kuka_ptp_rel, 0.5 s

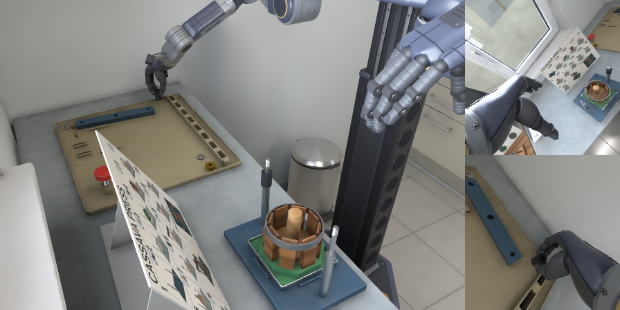R joints 100 84 -114 95 41 -63 92, 331 -596 60, 0 0 -100, 24 -97 0, 14, tips 15 33 124, 25 61 125, 6 61 125, -10 40 59, -21 40 54. L joints 71 102 -42 76 103 -104 -12, 446 372 472, 0 0 -100, -88 48 0, 96, tips 15 12 123, 21 -106 124, 4 -106 125, -13 -107 122, -28 -104 102. Torso joints 605. Base. Camera 887 595 725, -48 -65 -59, -80 59 -1

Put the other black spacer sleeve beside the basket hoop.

R: PTP_REL {A1 -9.59, A2 1.34, A3 2.83, A4 13.76, A5 -1.11, A6 -10.93, A7 6.07}
R: GRIP(0.1)
R: SET_ring({ring_x -0.9, ring_y 1.7, ring_z -2.1})
R: SET_little({little_x -0.4, little_y 1.0, little_z -1.9})
L: PTP_REL {A1 -0.07, A2 0.29, A3 0.10, A4 -0.28, A5 0.11, A6 -0.14, A7 0.00}
SET_torso({t1 -1.9})
